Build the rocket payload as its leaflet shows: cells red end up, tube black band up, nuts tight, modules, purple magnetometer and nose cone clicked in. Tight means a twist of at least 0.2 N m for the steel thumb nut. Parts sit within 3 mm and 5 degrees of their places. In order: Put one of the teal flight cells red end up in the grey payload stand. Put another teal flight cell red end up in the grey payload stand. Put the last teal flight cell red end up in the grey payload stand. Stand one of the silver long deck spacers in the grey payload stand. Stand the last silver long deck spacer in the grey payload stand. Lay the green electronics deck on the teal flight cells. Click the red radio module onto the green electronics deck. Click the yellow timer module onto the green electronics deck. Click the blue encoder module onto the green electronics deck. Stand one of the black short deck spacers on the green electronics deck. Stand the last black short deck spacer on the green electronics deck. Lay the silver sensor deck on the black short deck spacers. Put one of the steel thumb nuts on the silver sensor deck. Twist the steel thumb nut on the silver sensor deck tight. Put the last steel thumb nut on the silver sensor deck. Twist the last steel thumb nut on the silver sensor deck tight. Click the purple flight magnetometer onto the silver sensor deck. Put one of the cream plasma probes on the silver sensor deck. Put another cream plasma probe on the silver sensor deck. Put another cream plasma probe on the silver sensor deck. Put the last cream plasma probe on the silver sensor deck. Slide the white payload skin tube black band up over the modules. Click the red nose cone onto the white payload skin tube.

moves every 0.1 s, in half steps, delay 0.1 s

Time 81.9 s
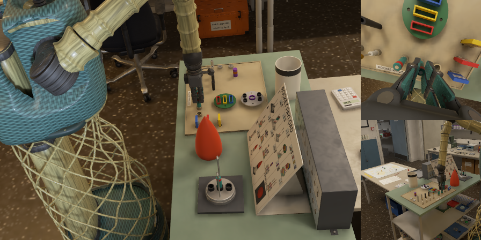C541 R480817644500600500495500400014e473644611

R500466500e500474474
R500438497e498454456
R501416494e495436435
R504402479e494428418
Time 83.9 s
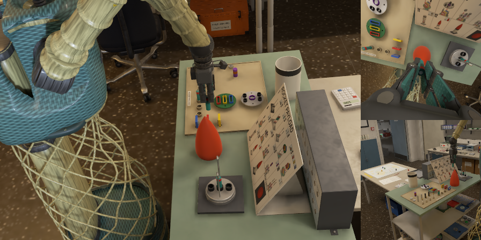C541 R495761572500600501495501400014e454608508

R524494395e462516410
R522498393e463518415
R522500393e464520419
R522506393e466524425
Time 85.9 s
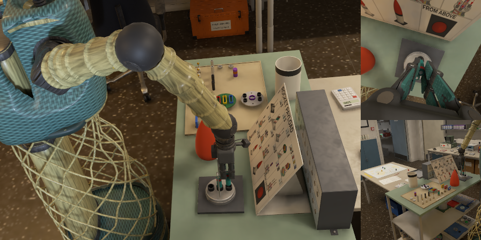C541 R507801515500600500495500400014e462639478

hold
hold
hold
hold
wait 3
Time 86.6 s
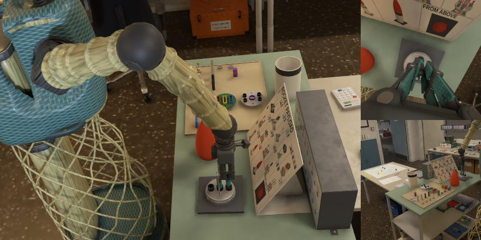C541 R507802515500600500495500400014e462639479

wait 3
R500500503
R500502503
R500504503
R500508503
R500510503
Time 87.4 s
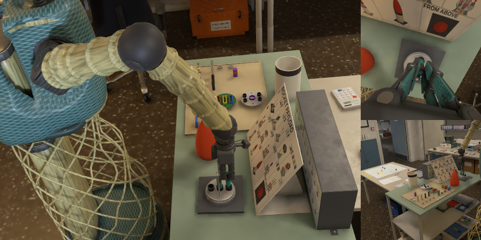C541 R507803516500600500495500400014e463639479

R500510500
R500510500
R498510501e503510498
R498510501
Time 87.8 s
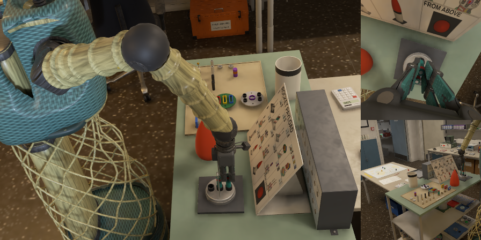C541 R507805516500600500495500400014e464641480

R498510501
R498510501
R498510501
R498508501
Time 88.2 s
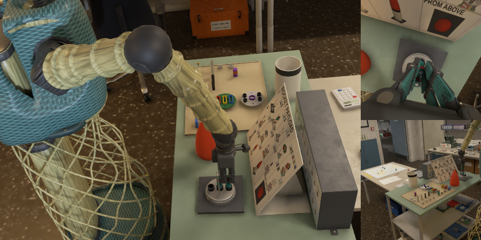C541 R507808516500600500495500400014e466643481

hold
hold
R500502500500500500510
R500500500500500500507
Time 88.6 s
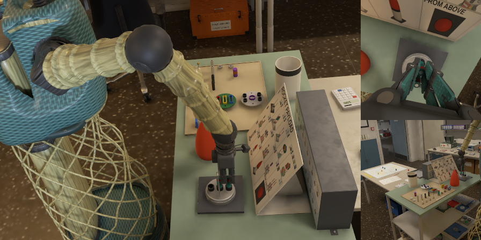C541 R507808516500600500495500400020e466643481

R498498501
hold
hold
hold
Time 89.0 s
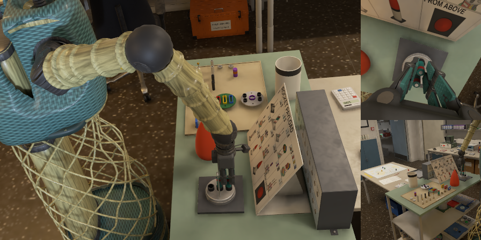C541 R507808516500600500495500400021e466642481

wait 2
R500484500
R500466503
R500438503e459466474
R498416501e441456465
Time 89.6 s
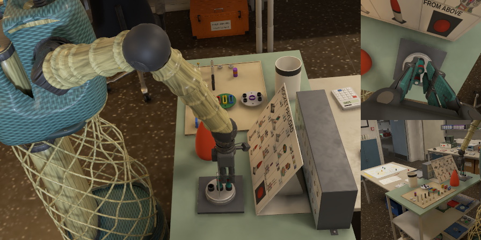C541 R507803516500600500495500400021e461638479

R498404501e434450465
R500406503
R500422513
R497444525
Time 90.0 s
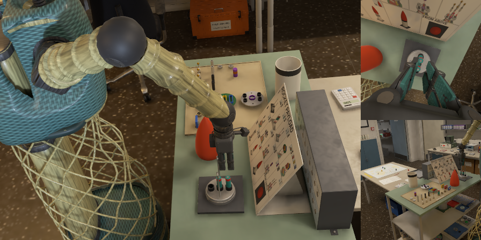C541 R507783516501600500495500400021e449628474

R492460555e495472522
R487468584e514472543
R484476599
R483482608
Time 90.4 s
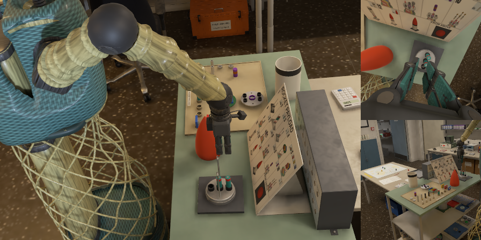C541 R505775529500600500495500400021e451621483

R482490609e536478578
R483494608e536484578
R484498605e537486583
R483500608e535488587
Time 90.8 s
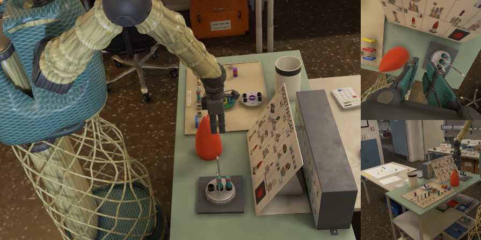C541 R501773552500600499495499400021e459616503

R483502610e535490590
R482504609e532494592
R483506608e529496594
R484508605e526502594
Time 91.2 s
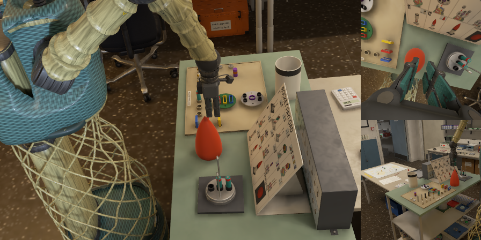C541 R497774576500600499495499400021e466614524

R485510606e523504594
R485512606e522508595
R485514606e519512595
R484518605e518514593
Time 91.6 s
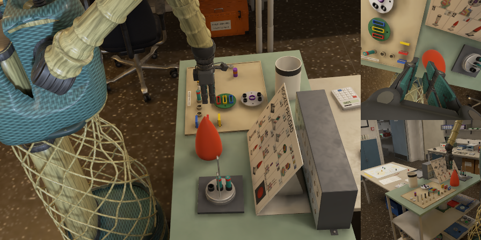C541 R494776599500600499495499400021e471615546

R484522605e515520593
R485522604e512522593
R485526604e510526594
R485530604502500499500e509530592
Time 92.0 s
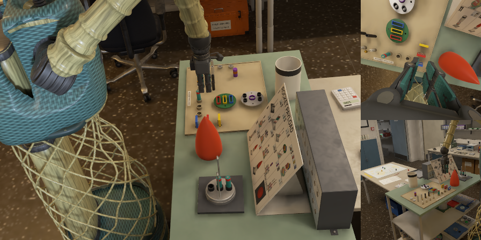C541 R490781622500600499495499400021e474620566

R485538601e509538592
R485544596e507542589
R485554591e505550590
R488562581e505556587
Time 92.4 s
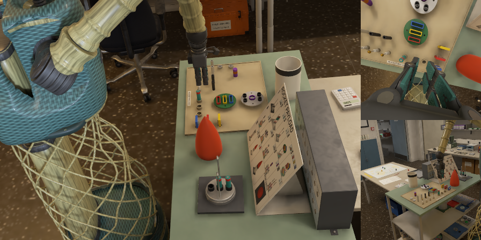C541 R487790643500600499495499400021e476630586

R491562563e506554575
R494558541e505546557
R498544520e503534536
R499528506
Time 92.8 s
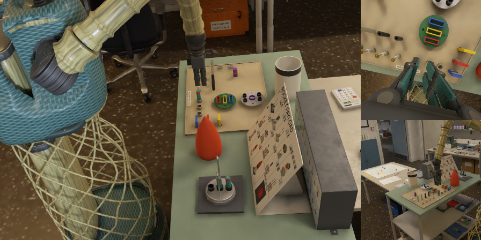C541 R485803655499600499495499400021e477640599

R500514500
R500508500
hold
R500502500
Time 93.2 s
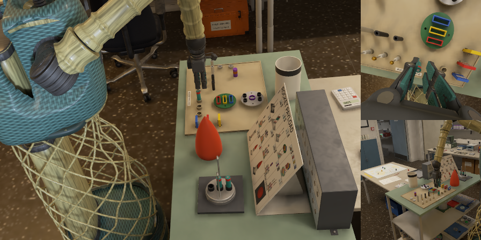C541 R485806656500600500495500400021e477642601

hold
hold
hold
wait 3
R488506502500500500509
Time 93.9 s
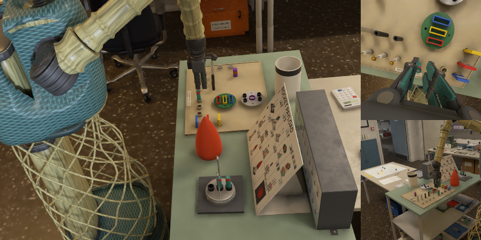C541 R485806656500600500495500400021e477642601

R477516503
R475532504
R482540504e503528526
R490538500e513532510
